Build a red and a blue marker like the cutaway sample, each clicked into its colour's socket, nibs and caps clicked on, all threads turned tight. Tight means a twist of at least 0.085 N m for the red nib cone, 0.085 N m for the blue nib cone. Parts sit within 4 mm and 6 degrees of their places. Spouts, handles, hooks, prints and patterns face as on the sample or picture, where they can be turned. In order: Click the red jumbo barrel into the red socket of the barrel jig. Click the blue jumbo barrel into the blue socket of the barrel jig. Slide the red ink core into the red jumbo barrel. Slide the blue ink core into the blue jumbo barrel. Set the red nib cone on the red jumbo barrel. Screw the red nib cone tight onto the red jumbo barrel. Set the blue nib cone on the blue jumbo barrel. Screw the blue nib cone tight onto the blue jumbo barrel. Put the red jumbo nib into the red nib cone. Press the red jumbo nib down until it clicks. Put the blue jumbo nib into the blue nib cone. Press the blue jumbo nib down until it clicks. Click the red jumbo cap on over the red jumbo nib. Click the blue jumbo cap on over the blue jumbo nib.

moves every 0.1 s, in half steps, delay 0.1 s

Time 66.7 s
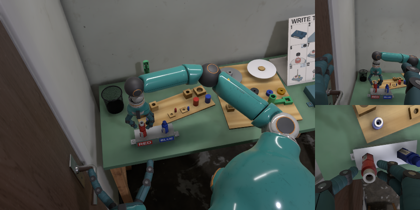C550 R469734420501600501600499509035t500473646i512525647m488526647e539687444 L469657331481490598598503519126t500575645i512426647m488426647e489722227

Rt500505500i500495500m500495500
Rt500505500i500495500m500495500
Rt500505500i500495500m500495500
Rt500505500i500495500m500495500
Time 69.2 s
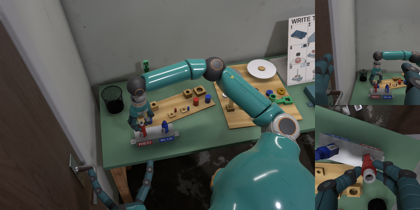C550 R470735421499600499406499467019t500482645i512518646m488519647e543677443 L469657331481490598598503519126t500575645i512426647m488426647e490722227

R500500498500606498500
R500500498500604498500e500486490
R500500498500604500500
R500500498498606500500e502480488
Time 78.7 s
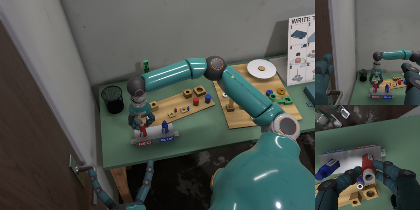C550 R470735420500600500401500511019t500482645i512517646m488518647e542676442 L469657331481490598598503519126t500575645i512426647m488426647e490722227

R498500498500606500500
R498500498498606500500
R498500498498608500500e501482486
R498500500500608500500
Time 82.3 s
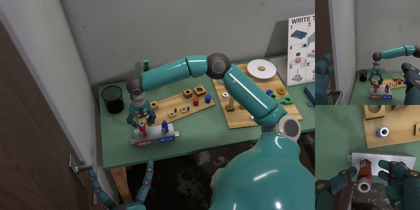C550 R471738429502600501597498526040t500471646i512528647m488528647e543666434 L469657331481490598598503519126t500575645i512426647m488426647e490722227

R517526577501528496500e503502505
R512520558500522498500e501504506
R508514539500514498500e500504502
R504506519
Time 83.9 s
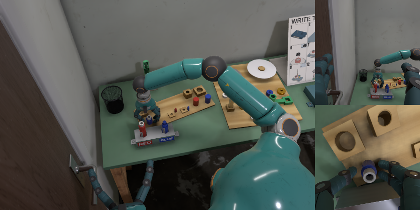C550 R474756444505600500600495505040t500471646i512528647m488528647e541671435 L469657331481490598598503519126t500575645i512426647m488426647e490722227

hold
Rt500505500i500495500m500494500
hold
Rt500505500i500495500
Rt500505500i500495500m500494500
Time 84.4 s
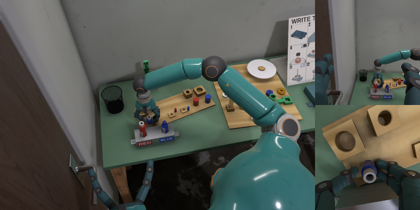C550 R474756444505600500600495505031t500476646i512524647m488523647e541671435 L469657331481490598598503519126t500575645i512426647m488426647e490722227

Rt500505500i500495500m500494500
Rt500505500i500495500m500494500
Rt500505500i500495500m500494500
Rt500501500i500495500m500499500
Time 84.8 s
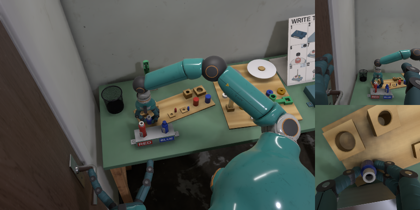C550 R474756444505600500600495505022t500480646i512520647m488518647e541671435 L469657331481490598598503519126t500575645i512426647m488426647e490722227

Rt500503499i500498499m500497499
Rt500507497i500496498m500495497
Rt500510496i500495498m500492497
hold
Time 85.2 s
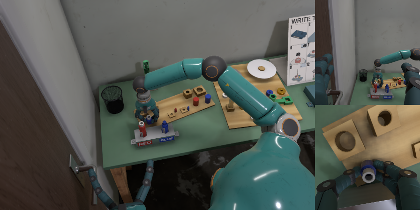C550 R474756444505600500600495505020t500481645i512519646m488517646e541671435 L469657331481490598598503519126t500575645i512426647m488426647e490722227

R500496500i500494498
R500488500
R500476500
R500464500
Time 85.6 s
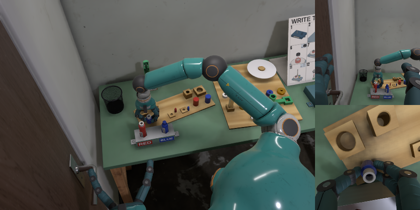C550 R474754444505600500600495505020t500481645i512519646m488517647e541670435 L469657331481490598598503519126t500575645i512426647m488426647e490722227

R500462500
R500466500
R500478500
hold
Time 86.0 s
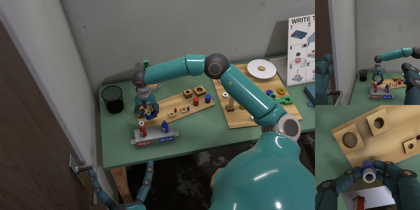C550 R474747444505600500600495505020t500481645i512519646m488517647e543667435 L469657331481490598598503519126t500575645i512426647m488426647e490722227

R500500500
hold
R500500500
R500498500500486500500e504506511
R500492500498460500500e510518529
R502488500498438500500e511520533
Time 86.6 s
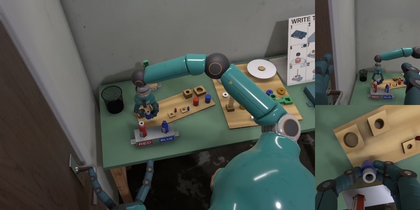C550 R474746444505600500599495514020t500481645i512519646m488517647e544669438 L469657331481490598598503519126t500575645i512426647m488426647e490722227

R502484500498426500500e512512523
R503484496498418502500e509502514
R505486495496416501500e510500512
R508486491496416499500
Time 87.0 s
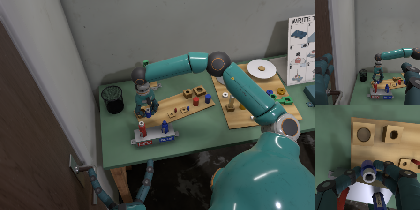C550 R475743444504600501576496565020t500481645i512519646m488517647e546670442 L469657331481490598598503519126t500575645i512426647m488426647e490722227

R510488490496416499500
R513490488498414500500
R513490488498414502500e518496514
R511490488496416501500e512498511
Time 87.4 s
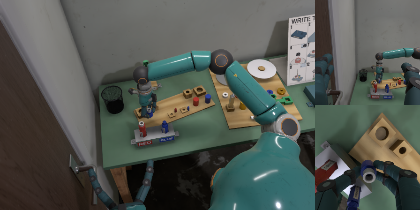C550 R477740441504600501521498598020t500481645i512519646m488517647e549670445 L469657331481490598598503519126t500575645i512426647m488426647e490722227

R511488488496416499500e510504512
R511490488496416499500e510504512
R513488488496416499500e512500511
R513488488496414499500
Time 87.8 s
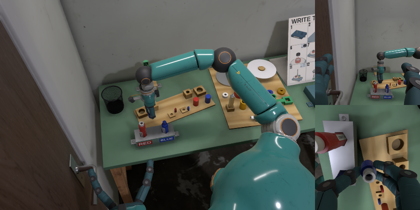C550 R480738439504600501459501591020t500481645i512519646m488517647e552671447 L469657331481490598598503519126t500575645i512426647m488426647e490722227

R513490488496414499500
R510490490496416499500
R511490488496414499500e508506510
R511488488496414501500e509500508
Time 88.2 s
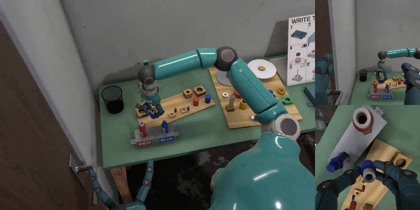C550 R482735436504600500412504548020t500481645i512519646m488517647e554673450 L469657331481490598598503519126t500575645i512426647m488426647e490722227

R513488488496416499500e511502508
R513490488496416499500e506508509
R511492488494416499500e506510509
R511488488496414499500e507506508
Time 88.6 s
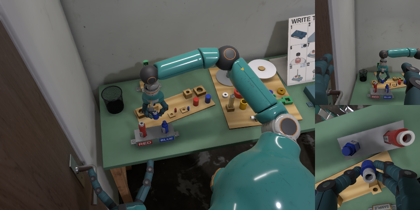C550 R485733434505600500401504485020t500481645i512519646m488517647e555674452 L469657331481490598598503519126t500575645i512426647m488426647e490722227

R511488488496414501500e505506507
R513490488496414499500e503508507
R513490488496416499500e503508507
R511488488494416499500e508496502
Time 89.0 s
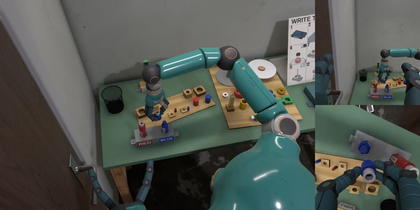C550 R488731431505600499430503428020t500481645i512519646m488517647e556675454 L469657331481490598598503519126t500575645i512426647m488426647e490722227

R511490488494416499500e502498500
R511488488496414501500e504500503
R511490488496414501500
R513490488496414499500
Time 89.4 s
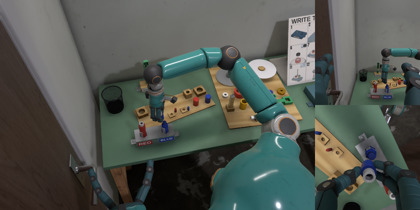C550 R490728428506600499487500401020t500481645i512519646m488517647e557675454 L469657331481490598598503519126t500575645i512426647m488426647e490722227

R513490488494416499500
R510492490494416501500e501506504
R508498491496416501500e503506505
R506506493496424499500e495512503
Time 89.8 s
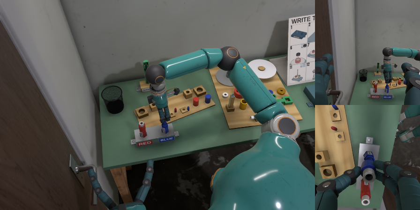C550 R493726426507600499549496413020t500481645i512519646m488517647e557677456 L469657331481490598598503519126t500575645i512426647m488426647e490722227

R503516495496438499500e493518505
R500516498498458500500e501514506
R500508500
R500502500500496500500
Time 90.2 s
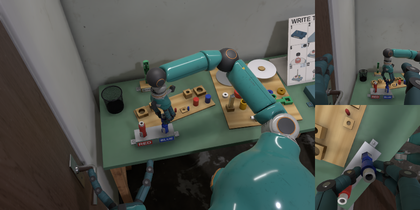C550 R493729425508600500579494439020t500481645i512519646m488517647e556680456 L469657331481490598598503519126t500575645i512426647m488426647e490722227

hold
hold
R502506500500500502500
R502514500499500504500
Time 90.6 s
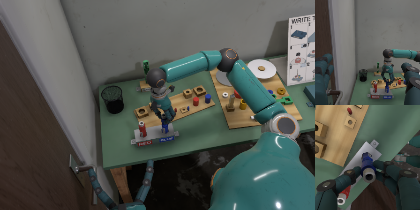C550 R493730425507600500580494440020t500481645i512519646m488517647e557680457 L469657331481490598598503519126t500575645i512426647m488426647e490722227

R500520500499500504500
R500522500
R500518500
R500514500
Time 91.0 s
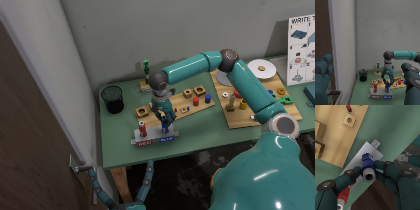C550 R493734425505600500580495440020t500481645i512519646m488517647e558682458 L469657331481490598598503519126t500575645i512426647m488426647e490722227

hold
hold
hold
R500504500500544500500t500511496i500491497m500491497
R502504502498590500500t500512496i500490497m500490497e508486500
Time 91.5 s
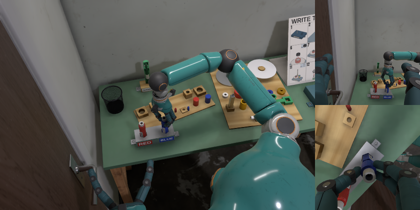C550 R493734425505600499577496437020t500481645i512519646m488517646e558683458 L469657331481490598598503519126t500575645i512426647m488426647e490722227

R502504502498608500500
R502504502500610498500
R502504502498608498500e514484501
R504504503498608500500
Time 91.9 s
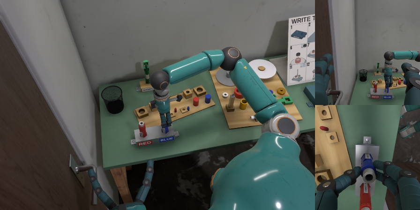C550 R493734426503600496510496401019t500482645i512518646m488517646e561679459 L469657331481490598598503519126t500575645i512426647m488426647e490722227

R504504501500610500500
R504504501500608498500e513480497
R502502500498608498500
R502502500498608500500e513476495
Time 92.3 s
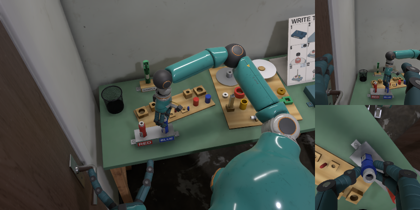C550 R494734426499600495435496424019t500482645i512518646m488517646e564675458 L469657331481490598598503519126t500575645i512426647m488426647e490722227

R502502498498608500500
R502502498498608500500e508474489
R502502498498606500500
R501502496500608498500
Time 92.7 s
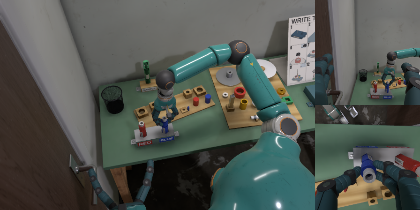C550 R494735426495600497400495495019t500482645i512518646m488517646e566669456 L469657331481490598598503519126t500575645i512426647m488426647e490722227

R501502496500608498500e500470480
R501502496498608500500
R500502498498606500500e499470477
R498502498500608500500
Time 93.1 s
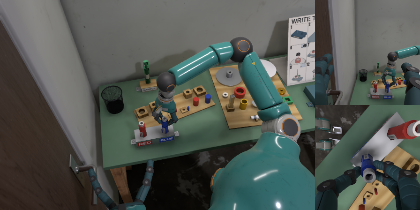C550 R495735425495600501428495569019t500482645i512518646m488517646e566663452 L469657331481490598598503519126t500575645i512426647m488426647e490722227

R496502497500608500500
R496502497498608500500e489476473
R496502497498606500500e486484477
R496500497500608498500
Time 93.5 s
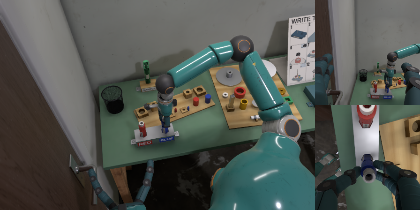C550 R494735425497600504500495600019t500482645i512518646m488517647e564658447 L469657331481490598598503519126t500575645i512426647m488426647e490722227

R498500500500608498500
R498502500500600500500
R498500500500562502500
R498500500500522500500
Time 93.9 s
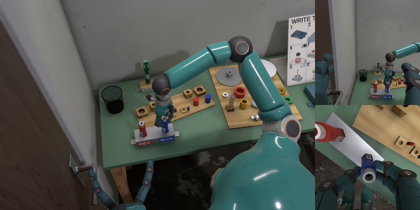C550 R494735425501600506567495574019t500482645i512518646m488517647e562656443 L469657331481490598598503519126t500575645i512426647m488426647e490722227

hold
hold
Rt500509497i500492498m500493498
Rt500503499i500497499m500497499
Rt500499500i500501500m500501500
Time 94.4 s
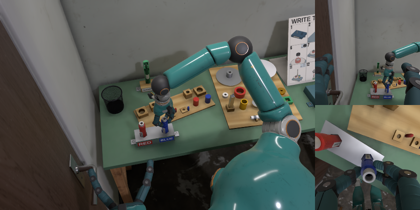C550 R494735425502600506570495571023t500480645i512520647m488519647e562656442 L469657331481490598598503519126t500575645i512426647m488426647e490722227

Rt500498500i500502500m500502500
Rt500497500i500503500m500503500
Rt500496500i500504500m500504500
Rt500494500i500506500m500507500
Ri500504500
Rm500504500
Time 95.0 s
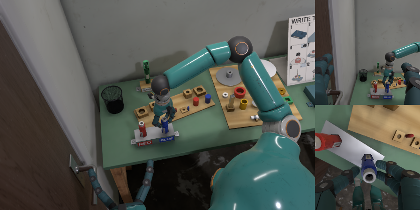C550 R494735425502600506570495571033t500474645i512525647m488524647e562656442 L469657331481490598598503519126t500575645i512426647m488426647e490722227

Rm500501500
R500500500498500502500
R502498502493500503500
R502496502491492502500
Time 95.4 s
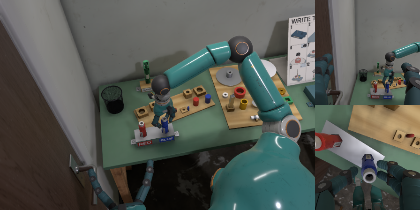C550 R494735425501600503570497571035t500473645i512526647m488526647e563656444 L469657331481490598598503519126t500575645i512426647m488426647e490722227

R502496502494454501500
R502498500498414502500
R502500500500396502500e503524523
R502500498502390500500
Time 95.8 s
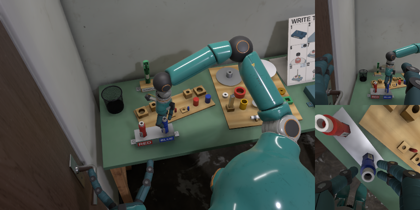C550 R494734425499600500523500597035t500473645i512526647m488526647e564661449 L469657331481490598598503519126t500575645i512426647m488426647e490722227

R502500498502390500500
R502500500500390500500e500522518
R502500502500390500500
R502500502500390500500
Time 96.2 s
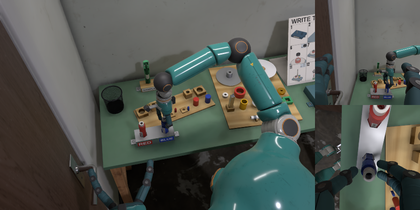C550 R494734425499600500444500583035t500473645i512526647m488526647e564666453 L469657331481490598598503519126t500575645i512426647m488426647e490722227

R502502502500392500500e499522514
R500500502500390502500
R500500500502390500500
R502500502502390500500e494520509
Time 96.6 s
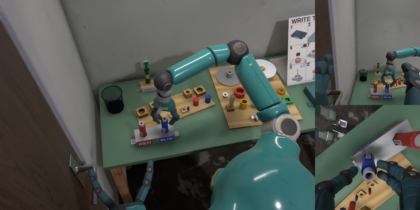C550 R495734425500600500401500515035t500473645i512526647m488526647e563671456 L469657331481490598598503519126t500575645i512426647m488426647e490722227

R500500502500390500500
R500500502500390500500e496520509
R500502502500390500500
R498500502500390500500e493516505
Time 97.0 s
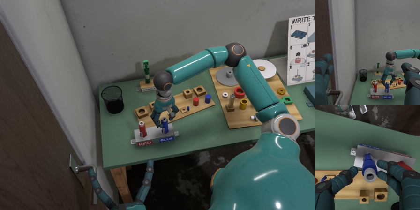C550 R495734426500600499422500437035t500473645i512526647m488526647e562676458 L469657331481490598598503519126t500575645i512426647m488426647e490722227

R498502502500390500500
R498500500502392502500
R498500500502392502500e497516505
R498500500500390500500
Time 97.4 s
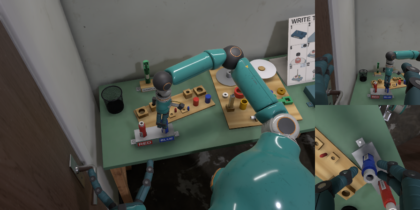C550 R494734426500600500493500400035t500473645i512526647m488526647e561680459 L469657331481490598598503519126t500575645i512426647m488426647e490722227

R498500500500390500500
R498500500500388500500e495514503
R498500500502390500500
R498500498502392500500
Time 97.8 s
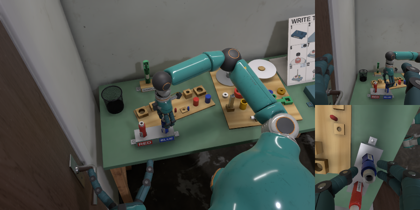C550 R494734426501600500569500428035t500473645i512526647m488526647e560683460 L469657331481490598598503519126t500575645i512426647m488426647e490722227

R500502498500390500500e495516503
R500500498500390502500
R500500498500390502500e497512504
R500500498500398500500
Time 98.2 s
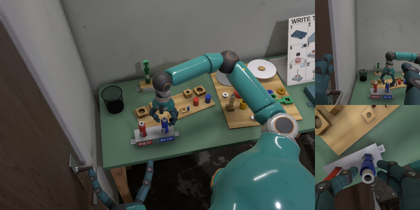C550 R494734425500600500600500502035t500473645i512526647m488526647e559687461 L469657331481490598598503519126t500575645i512426647m488426647e490722227

R498500498500436500500
R500502500500476500500
hold
hold
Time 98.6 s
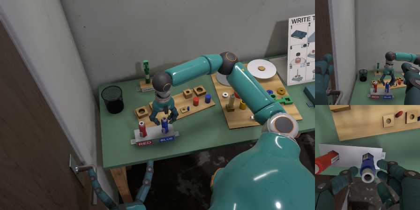C550 R494734425500600500595500531035t500473645i512526647m488526647e558688461 L469657331481490598598503519126t500575645i512426647m488426647e490722227

Rt500504500i500496500m500495500
Rt500505500i500495500
Rt500505500i500495500m500494500
Rt500505500i500495500m500494500
